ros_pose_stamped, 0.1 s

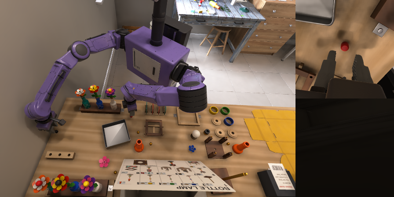R 686 -197 53, 10 -12 -99, -78 -63 0, 31. L 320 60 62, 0 0 -100, -55 -84 0, 31. Base. Camera 625 390 833, -47 -34 -81, -64 77 5
right_pose: {position: {x: 0.6860, y: -0.1969, z: 0.0525}, orientation: {x: 0.899, y: -0.431, z: 0.071, w: 0.034}}
right_gripper: {position: 0.0313}
left_pose: {position: {x: 0.3203, y: 0.0595, z: 0.0617}, orientation: {x: 0.958, y: -0.286, z: -0.001, w: 0.001}}
left_gripper: {position: 0.0306}
base: {forward: 0.0000, left: 0.0000, turn_left: 0.000}

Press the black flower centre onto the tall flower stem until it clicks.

right_pose: {position: {x: 0.6874, y: -0.1984, z: 0.0250}, orientation: {x: 0.899, y: -0.430, z: 0.071, w: 0.034}}
left_pose: {position: {x: 0.3207, y: 0.0594, z: 0.0617}, orientation: {x: 0.958, y: -0.286, z: -0.001, w: 0.001}}
base: {forward: 0.0001, left: 0.0000, turn_left: 0.000}
